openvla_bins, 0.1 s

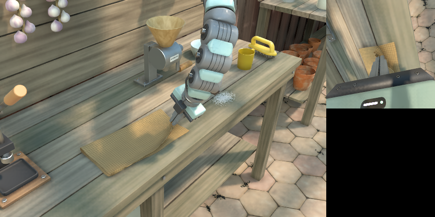R 40 41 1158, -32 50 81, 58 78 -25, 2. Base. Camera 740, 0 -82 -57

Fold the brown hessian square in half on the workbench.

130 133 132 126 128 131 8 128 128 128
